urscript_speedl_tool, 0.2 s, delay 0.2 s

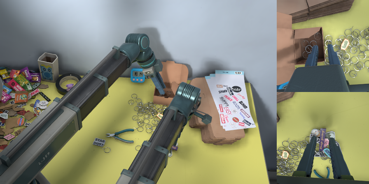R 149 1174 864, -7 100 3, -40 0 -92, 27. L 107 1153 1086, 41 91 -7, -17 0 -99, 20. Camera 1996, 1 73 68, 100 -1 0

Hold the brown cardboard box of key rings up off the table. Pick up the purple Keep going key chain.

speedl(in_tool([0.009, 0.000, 0.103, 0.00, 0.00, 0.00]), a=5) # right
rq_move(169) # right
speedl(in_tool([-0.045, 0.001, 0.095, 0.00, -0.02, 0.00]), a=5) # left
rq_move(191) # left
